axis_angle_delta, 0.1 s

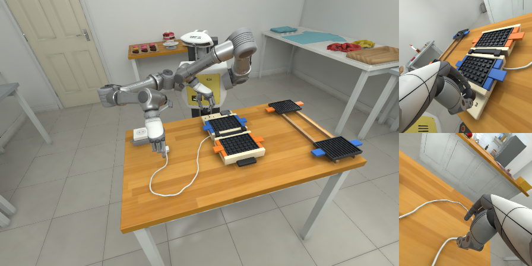R 677 -162 907, 1 0 -100, 96 28 1, 29, tips 13 19 134, 17 82 135, 7 47 80, -11 43 71. L 320 16 903, 0 0 -100, -23 -97 0, 23, tips 15 -31 133, 25 -71 135, 6 -70 135, -11 -47 60. Base. Camera 1296 59 1475, -79 -7 -61, -5 100 -6

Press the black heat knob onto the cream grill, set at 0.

right position: 0.0 0.0 0.0; rotation: -0.91 -0.41 -0.01 0.1; gripper: 2.9; thumb: 0.0 0.0 0.0; index: 0.0 0.0 0.0; middle: 0.0 0.0 0.0; ring: 0.0 0.1 0.0
left position: -0.6 0.6 0.0; rotation: 0.03 0.05 1.00 9.5; gripper: 0.9; thumb: -0.1 -2.5 -0.9; index: -0.2 1.4 -0.4; middle: 0.0 1.2 -0.5; ring: 0.0 0.0 0.0
base: 0.0 0.0 0.0
